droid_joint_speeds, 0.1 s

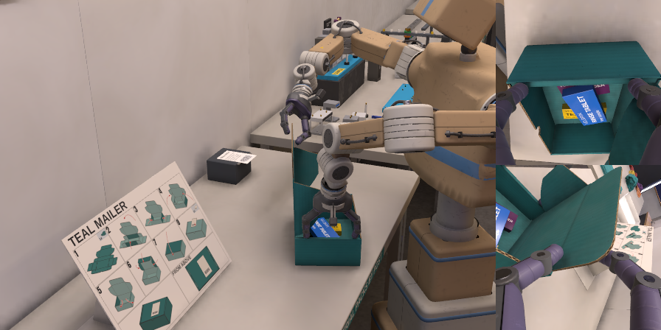R joints 113 68 -121 123 -13 14 120, 416 -162 1074, 35 83 -43, 68 9 73, 30, tips 0 -24 146, 0 23 147. L joints 103 17 -116 98 -49 14 -19, 375 77 895, -7 -30 -95, 98 -22 0, 103, tips 0 59 146, 0 -60 146. Torso joints 503. Base. Camera 762 1340 1662, -13 -91 -40, -99 16 -3

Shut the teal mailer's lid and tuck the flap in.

[0.02, 0.00, -0.05, 0.00, 0.03, 0.00, -1.93, 0.76, 0.000, 0.000, 0.000, 0.000, 0.000, 0.000, 0.00, 0.00, 0.00, 0.00, 0.00, 0.00, 0.00, 0.17, 0.000, 0.010, -0.003, 0.000, 0.000, 0.000, -0.001, 0.000, 0.000, 0.00]
